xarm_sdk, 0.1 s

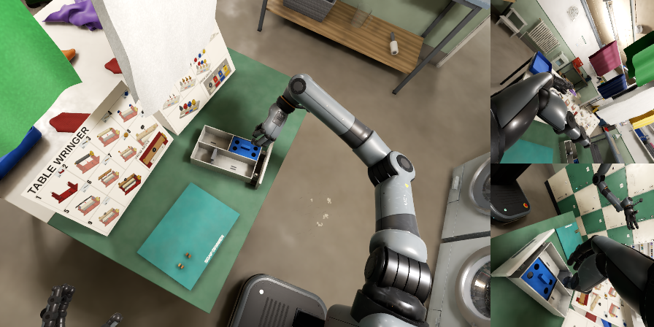R 441 -560 169, 48 7 -88, -9 100 3, 24, tips 17 26 124, 25 67 124, 6 67 125, -13 40 66. L 602 36 415, -2 -100 4, -99 2 11, 96, tips 17 13 122, 29 -106 124, 6 -107 125, -18 -107 121. Camera 415 -87 1000, 4 -40 -92, -93 -35 12
right.set_servo_cartesian([440.9, -560.4, 168.7, 178.1, 28.7, -175.6])
right.set_gripper_position(216)
right.move_thumb(16.6, 26.3, 123.6)
right.move_index(25.4, 67.3, 124.3)
right.move_middle(5.6, 67.1, 124.7)
right.move_ring(-13.1, 40.1, 66.4)
left.set_servo_cartesian([601.9, 35.9, 415.0, 70.8, -83.4, 17.9])
left.set_gripper_position(850)
left.move_thumb(16.8, 12.6, 122.0)
left.move_index(29.1, -105.9, 123.5)
left.move_middle(5.6, -106.9, 124.6)
left.move_ring(-18.0, -107.0, 121.0)

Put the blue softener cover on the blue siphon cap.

right.set_servo_cartesian([438.1, -560.3, 182.5, 177.8, 28.6, -175.6])
right.set_gripper_position(223)
right.move_thumb(16.7, 26.1, 123.7)
right.move_index(25.0, 68.0, 124.3)
right.move_middle(5.6, 67.4, 124.7)
right.move_ring(-13.3, 39.9, 66.1)
left.set_servo_cartesian([602.1, 35.7, 414.8, 71.1, -83.4, 17.7])
